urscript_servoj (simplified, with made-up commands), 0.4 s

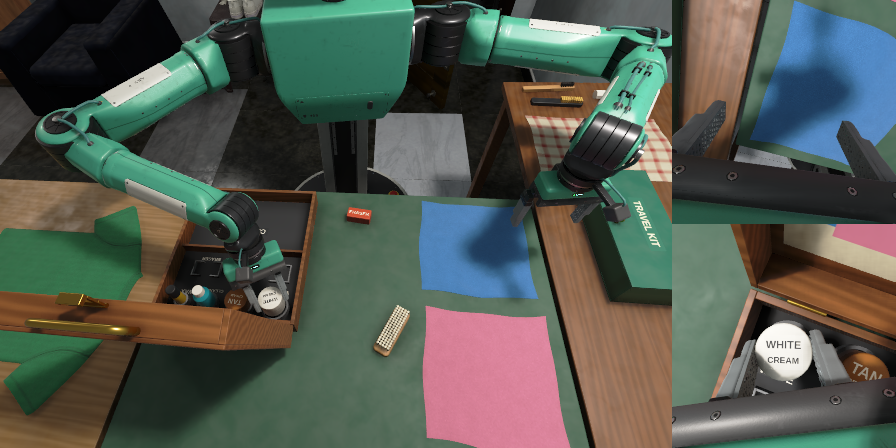R joints 92 47 -99 112 -111 65 -132, 617 -175 66, 40 16 -90, 38 -93 0, 50. L joints 90 70 -80 112 94 -99 41, 512 395 151, -1 0 -100, 0 -100 0, 110. Torso joints 519. Base. Camera 908 -3 767, -56 -3 -83, 3 100 -6
right: servoj([1.6012, 0.8284, -1.7247, 1.9550, -1.9305, 1.1270, -2.3088])
right: rq_move(140)
left: servoj([1.5663, 1.2303, -1.3942, 1.9473, 1.6372, -1.7351, 0.7215])
left: rq_move(0)
set_torso([0.519])
set_base([0.000, 0.000, 0.0000])

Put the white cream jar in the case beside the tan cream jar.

right: servoj([1.5810, 0.8261, -1.7379, 1.9519, -1.9585, 1.1080, -2.2983])
right: rq_move(151)
left: servoj([1.5655, 1.2305, -1.3946, 1.9474, 1.6366, -1.7341, 0.7212])
set_base([0.000, 0.000, -0.0002])
